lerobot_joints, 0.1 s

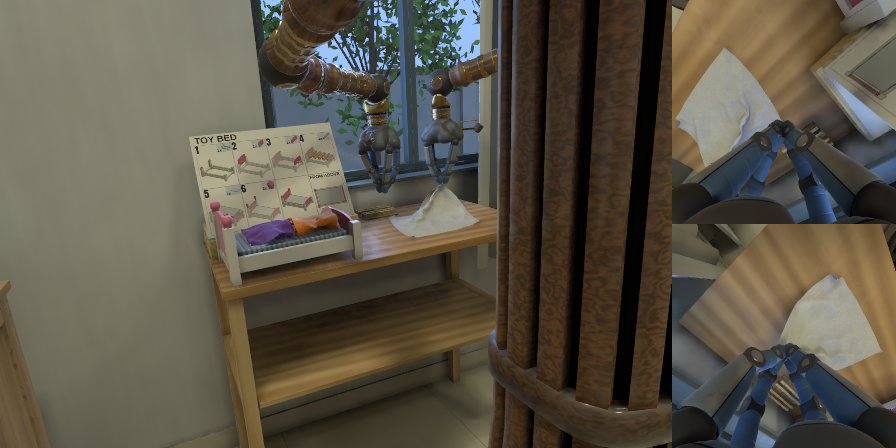R joints 46 87 -105 84 88 -75 -57, 760 -316 885, -1 0 -100, -11 99 0, 1, tips 0 -7 180, 9 1 183, 0 13 182, -12 -1 179. L joints 4 79 -93 63 82 -82 -29, 766 -102 885, -1 0 -100, -2 100 0, 0, tips 0 6 182, 9 -3 183, 0 -11 177, -10 -3 181. Torso joints 342. Base. Camera -446 514 1144, 90 -34 -26, -37 -92 -8
{"right_j1.pos": 45.6, "right_j2.pos": 86.9, "right_j3.pos": -105.4, "right_j4.pos": 84.0, "right_j5.pos": 88.2, "right_j6.pos": -74.7, "right_j7.pos": -57.1, "right_grip.pos": 0, "right_thumb_x.pos": 0.0, "right_thumb_y.pos": -7.3, "right_thumb_z.pos": 180.2, "right_index_x.pos": 9.5, "right_index_y.pos": 1.4, "right_index_z.pos": 183.4, "right_middle_x.pos": -0.3, "right_middle_y.pos": 13.0, "right_middle_z.pos": 181.9, "right_ring_x.pos": -12.3, "right_ring_y.pos": -1.4, "right_ring_z.pos": 179.2, "left_j1.pos": 4.3, "left_j2.pos": 79.2, "left_j3.pos": -93.3, "left_j4.pos": 63.2, "left_j5.pos": 82.1, "left_j6.pos": -82.2, "left_j7.pos": -29.2, "left_grip.pos": 0, "left_thumb_x.pos": 0.0, "left_thumb_y.pos": 6.1, "left_thumb_z.pos": 182.0, "left_index_x.pos": 9.4, "left_index_y.pos": -2.9, "left_index_z.pos": 183.5, "left_middle_x.pos": 0.2, "left_middle_y.pos": -11.3, "left_middle_z.pos": 177.1, "left_ring_x.pos": -9.9, "left_ring_y.pos": -2.7, "left_ring_z.pos": 180.9, "t1.pos": 342.2, "forward.pos": 0.0, "left.pos": 0.0, "turn_left.pos": 0.0}

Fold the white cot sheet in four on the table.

{"right_j1.pos": 44.7, "right_j2.pos": 86.4, "right_j3.pos": -105.2, "right_j4.pos": 82.2, "right_j5.pos": 87.9, "right_j6.pos": -74.5, "right_j7.pos": -57.8, "right_grip.pos": 0, "right_thumb_x.pos": 0.0, "right_thumb_y.pos": 16.4, "right_thumb_z.pos": 164.1, "right_index_x.pos": -29.1, "right_index_y.pos": -0.3, "right_index_z.pos": 157.5, "right_middle_x.pos": 0.4, "right_middle_y.pos": -23.7, "right_middle_z.pos": 156.1, "right_ring_x.pos": 18.4, "right_ring_y.pos": 0.3, "right_ring_z.pos": 158.4, "left_j1.pos": 3.6, "left_j2.pos": 78.9, "left_j3.pos": -93.1, "left_j4.pos": 61.1, "left_j5.pos": 81.7, "left_j6.pos": -81.7, "left_j7.pos": -30.5, "left_grip.pos": 0, "left_thumb_x.pos": 0.0, "left_thumb_y.pos": -0.9, "left_thumb_z.pos": 176.5, "left_index_x.pos": -2.6, "left_index_y.pos": 0.1, "left_index_z.pos": 174.5, "left_middle_x.pos": 0.2, "left_middle_y.pos": -6.3, "left_middle_z.pos": 175.1, "left_ring_x.pos": 2.1, "left_ring_y.pos": 0.3, "left_ring_z.pos": 174.9, "t1.pos": 342.2, "forward.pos": 0.0, "left.pos": 0.0, "turn_left.pos": 0.0}
